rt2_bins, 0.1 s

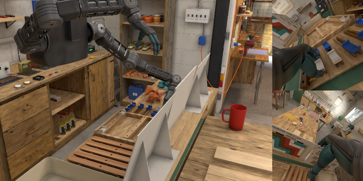R 592 9 590, 0 0 -100, 100 0 0, 96, tips 15 -12 123, 21 106 124, 4 106 125, -13 107 122. L 437 524 52, 2 -10 -100, -21 97 -10, 42, tips 15 -18 124, 24 -75 125, 7 -75 125, -10 -40 60. Base. Camera 1283 -1053 866, -54 76 -35, 81 58 2

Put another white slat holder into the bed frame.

0 128 128 128 128 128 128 0 128 128 128 128 128 128 128 128 128 128 128 128 128 128 132 128 128 128 182 128 128 128 128 128 128 128 128 128 128 128 128 128 128 128
